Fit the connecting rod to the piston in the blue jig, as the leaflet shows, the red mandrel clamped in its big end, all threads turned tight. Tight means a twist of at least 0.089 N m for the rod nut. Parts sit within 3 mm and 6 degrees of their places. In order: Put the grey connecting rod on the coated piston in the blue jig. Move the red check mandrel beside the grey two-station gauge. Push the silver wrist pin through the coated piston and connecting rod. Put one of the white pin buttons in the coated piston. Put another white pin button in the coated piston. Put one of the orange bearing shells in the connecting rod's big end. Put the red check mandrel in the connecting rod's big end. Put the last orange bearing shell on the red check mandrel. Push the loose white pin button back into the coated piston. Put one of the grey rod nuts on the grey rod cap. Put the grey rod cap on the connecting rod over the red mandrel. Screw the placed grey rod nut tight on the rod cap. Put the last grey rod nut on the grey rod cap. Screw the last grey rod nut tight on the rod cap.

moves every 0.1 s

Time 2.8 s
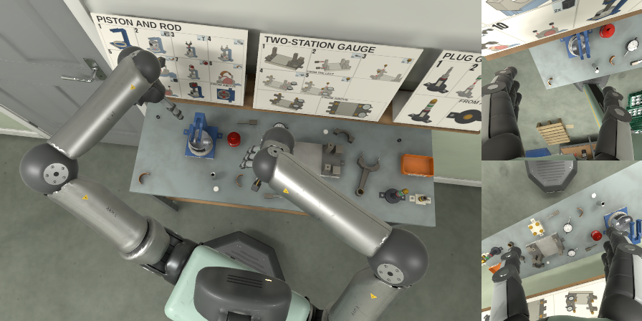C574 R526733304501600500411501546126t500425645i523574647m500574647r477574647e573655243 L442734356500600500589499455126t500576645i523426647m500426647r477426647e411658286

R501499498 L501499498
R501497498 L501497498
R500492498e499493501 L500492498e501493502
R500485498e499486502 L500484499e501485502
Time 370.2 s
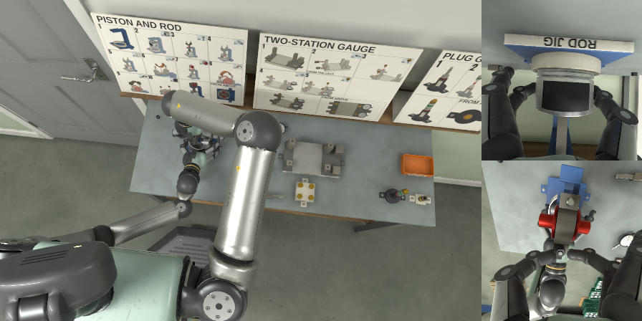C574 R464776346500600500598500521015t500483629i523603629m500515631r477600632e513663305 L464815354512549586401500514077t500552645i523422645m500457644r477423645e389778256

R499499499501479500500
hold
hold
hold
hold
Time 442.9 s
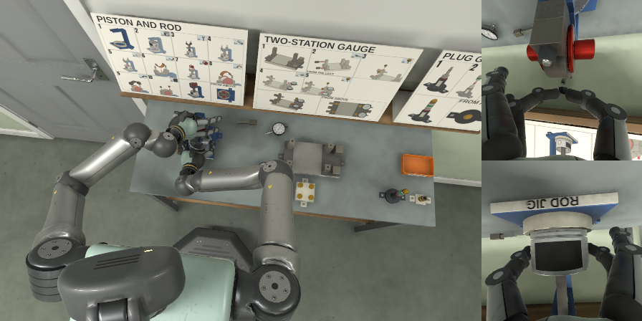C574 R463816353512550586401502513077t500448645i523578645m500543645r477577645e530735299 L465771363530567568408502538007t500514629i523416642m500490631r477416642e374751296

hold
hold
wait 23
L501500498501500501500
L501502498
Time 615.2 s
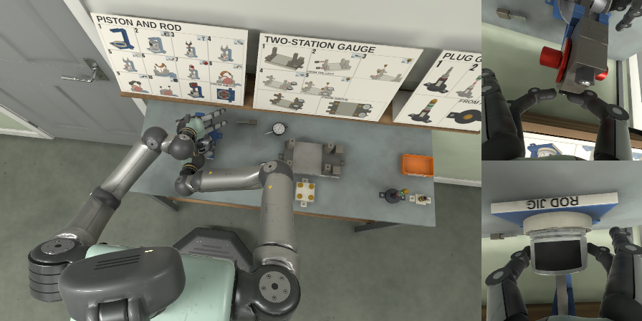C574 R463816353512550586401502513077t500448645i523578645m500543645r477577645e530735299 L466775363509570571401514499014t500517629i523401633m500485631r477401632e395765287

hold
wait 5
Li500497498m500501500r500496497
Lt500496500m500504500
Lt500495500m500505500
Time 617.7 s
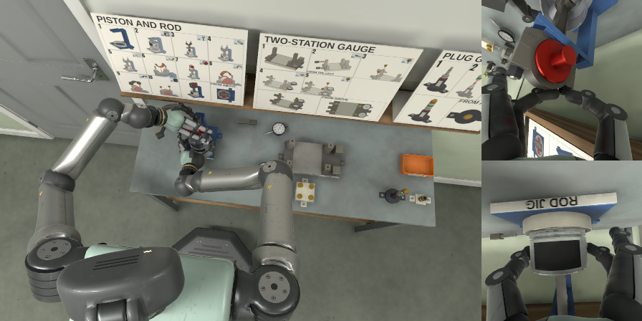C574 R463816353512550586401502513077t500448645i523578645m500543645r477577645e530735299 L465775363566570527449514585007t500514629i523415642m500489631r477412640e366746296

Li500501501r500507504
Lt500496498m500507497r500504502
Rt500514500 Lt500499499i500501501m500502499r500498499
Lt500501500i500501500m500499500r500495497
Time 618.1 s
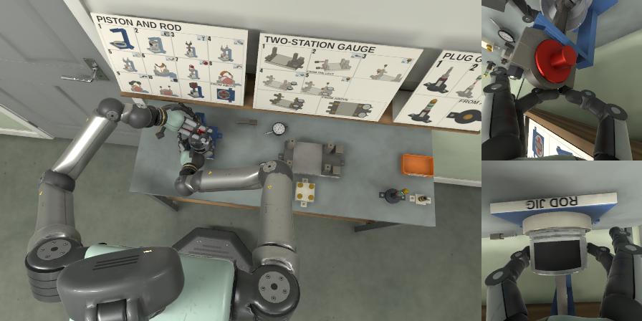C574 R463816353512550586401502513077t500448645i523578645m500543645r477577645e530735299 L465775363566570527449514585008t500514629i523415642m500489631r477416643e366746296

hold
Rt500515500 Lt500502500i500500499m500498500
Lt500502500i500501500
L501499499t500503500i500501500m500497500
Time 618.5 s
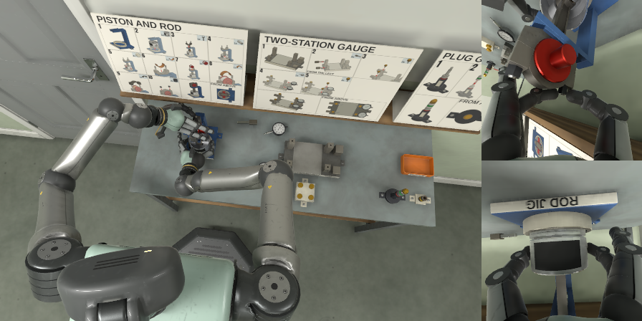C574 R463816353512550586401502513077t500448645i523578645m500543645r477577645e530735299 L466775363566570527449514585011t500516629i523421646m500487630r477412640e366746296

Li500501500
Lt500501500i500496498
Li500490494
L501500498500495500500i500489493
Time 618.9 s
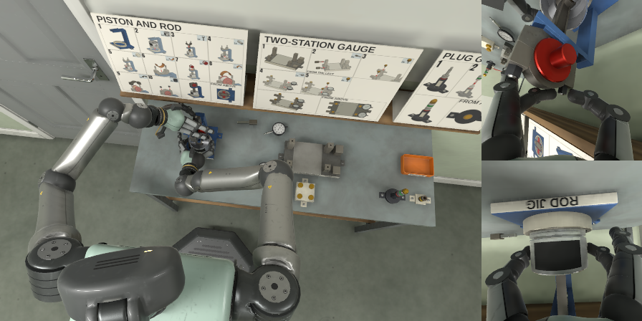C574 R463816353512550586401502513077t500448645i523578645m500543645r477577645e530735299 L466775363566570528449514585015t500518629i523424647m500485630r477412640e366746296

L502500497500477500500i500492495
Rt500514499 L503500496501461500500t500499500i500492496r500495497
L504499495501455500500i500488492r500493496
Rt500515499 L504499496500454500500i500487491r500494496e540523498
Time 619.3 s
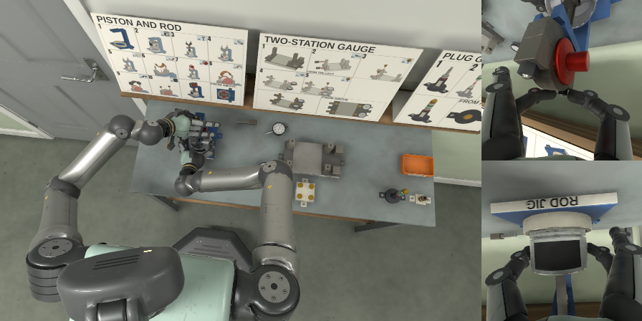C574 R463816353512550586401502513077t500448645i523578645m500543645r477577645e530735299 L466775363546570555416515552014t500517629i523415642m500485630r477408638e370752292

L504498498501455500500i500494496e561529496
L504497499501460500500i500496497e568531487
Rt500514500 L503497498501475501500i500495496r500496496e545519488
Li500493494r500494495
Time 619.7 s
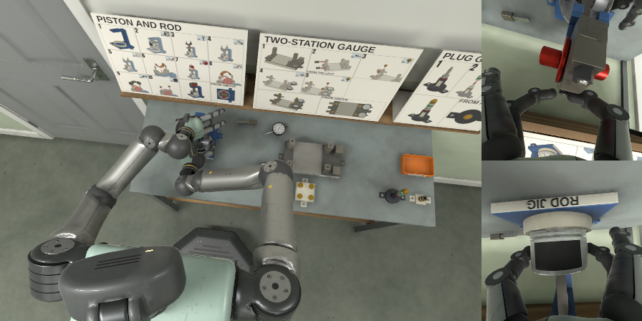C574 R463816353512550586401502513077t500448645i523578645m500543645r477577645e530735299 L466775364511570570401515501014t500517629i523407637m500485630r477405635e393764287

Li500493495
Rt500515500 L499499499500499500500
hold
L501499498
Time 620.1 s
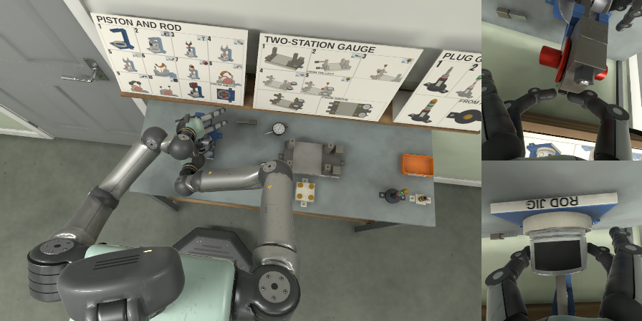C574 R463816353512550586401502513077t500448645i523578645m500543645r477577645e530735299 L466775363509570571401515499014t500517629i523400631m500485630r477400631e394764287

hold
hold
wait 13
Lt500498500i500498498m500502500r500497498
Lt500495500m500505500
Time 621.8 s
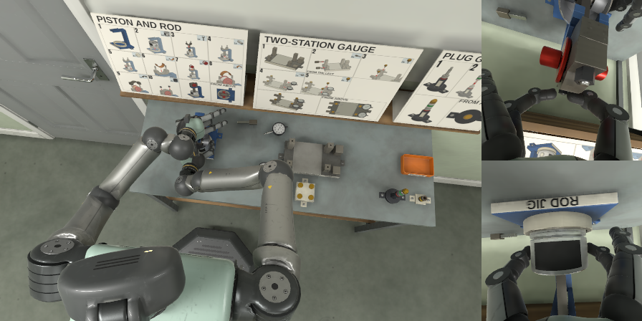C574 R463816353512550586401502513077t500448645i523578645m500543645r477577645e530735298 L466775363509570571401515499013t500516629i523399631m500486630r477398630e394764287

hold
Lt500501500m500505500
Lt500501500i500499499m500505500
L501499499500503500500t500498498i500501500m500503498r500501501
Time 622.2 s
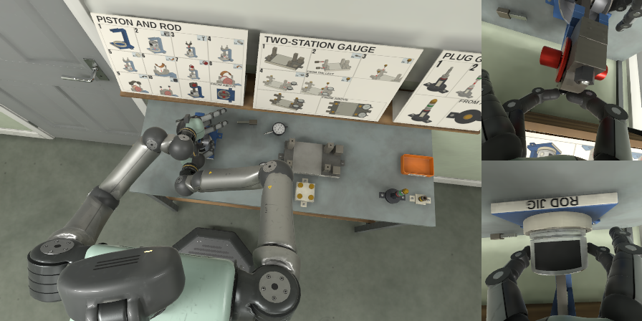C574 R463816353512550586401502513077t500448645i523578645m500543645r477577645e530735299 L466775363510570571401515499008t500516630i523398629m500490631r477397629e394764287

Rt500515499 L500499499500515500500t500496497i500504504m500504497r500504503
L498500500500527500500i500505505m500503497r500505504
L497500500500533500500t500494497i500506504m500505497r500506505
Rt500514500 L497499500500535500500t500494498i500505504r500506505
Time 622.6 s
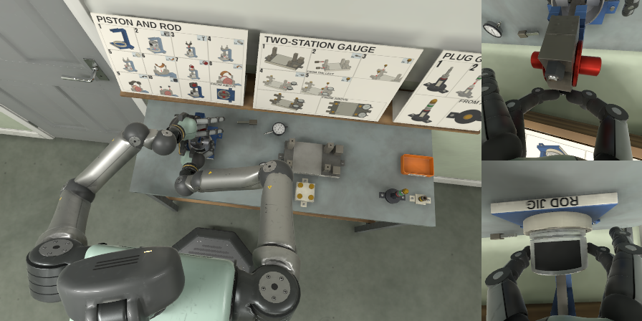C574 R463816353512550586401502513077t500448645i523578645m500543645r477577645e530735299 L466775363532570564406514532008t500515629i523403634m500490630r477402633e377757291

L498499500499536499500t500494498i500505504m500507497r500506505
L499499501499536499500t500494497i500507504m500508496r500507505
Rt500515499 L500500502500535500500t500493497i500507505m500510495r500506504
L500500502500532500500
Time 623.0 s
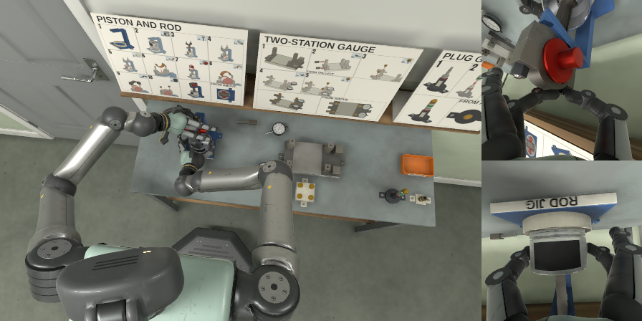C574 R463816353512550586401502513077t500448645i523578645m500543645r477577645e530735299 L465775363562570535440514579008t500514629i523411639m500489630r477410639e366748294

L501499501500520500500i500507504m500511495r500506503
Rt500514500 Li500506503r500506504
L502500499500501500500i500505503m500511494r500506504
Li500505502r500506503
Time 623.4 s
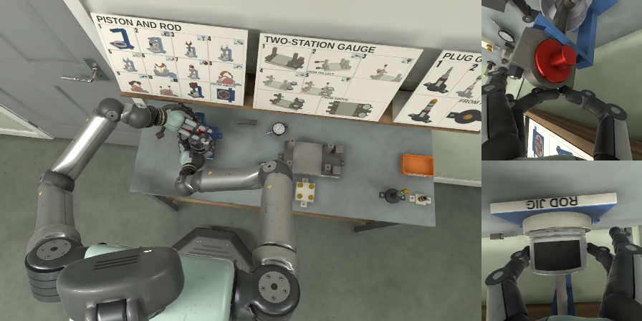C574 R463816353512550586401502512077t500448645i523578645m500543645r477577645e530735299 L465775363566570527449515585007t500514629i523416643m500489631r477416643e366746296

Rt500515500 Lt500493496i500505502r500502501
Lt500496497i500502501m500507496r500499499
Rt500515499 Lt500499499i500497499m500502499
Lt500501500m500499500
hold
Rt500514500 Lt500502500m500498500
hold
Lt500503500m500497501
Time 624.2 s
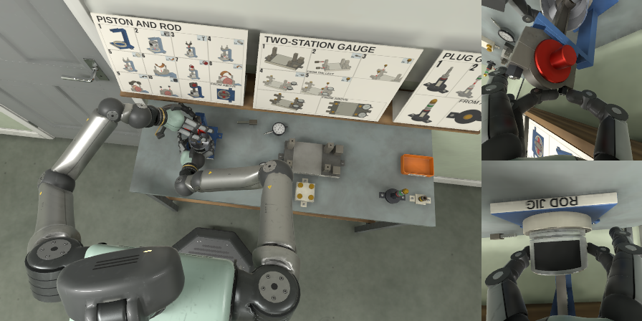C574 R463816353512550586401502513077t500448645i523578645m500543645r477577645e530735299 L465775363566570527449515585010t500516629i523416643m500488630r477416642e366746296

Rt500515499 L501499499m500496501
hold
hold
Rt500514500 L501499498500495500500
L502500497500477500500m500498501
